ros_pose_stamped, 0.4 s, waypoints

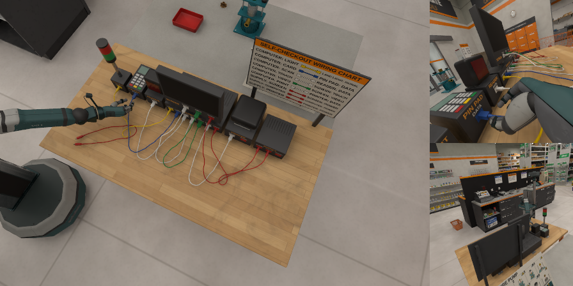R 606 667 907, 2 87 -49, 100 -1 2, 12, tips 15 27 124, 15 66 125, 7 43 73. Base. Camera 1274 251 2088, -15 31 -94, 91 42 0
pose: {position: {x: 0.6063, y: 0.6669, z: 0.9072}, orientation: {x: -0.609, y: -0.609, z: -0.367, w: 0.351}}
gripper: {position: 0.0122}
thumb: {thumb_x: 0.0151, thumb_y: 0.0273, thumb_z: 0.1238}
index: {index_x: 0.0151, index_y: 0.0660, index_z: 0.1251}
middle: {middle_x: 0.0066, middle_y: 0.0431, middle_z: 0.0735}
base: {forward: 0.0000, left: 0.0000, turn_left: 0.000}

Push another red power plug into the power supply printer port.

pose: {position: {x: 0.6049, y: 0.6211, z: 0.9523}, orientation: {x: -0.619, y: -0.599, z: -0.374, w: 0.344}}
gripper: {position: 0.0121}
thumb: {thumb_x: 0.0159, thumb_y: 0.0279, thumb_z: 0.1239}
index: {index_x: 0.0154, index_y: 0.0654, index_z: 0.1249}
middle: {middle_x: 0.0065, middle_y: 0.0435, middle_z: 0.0740}
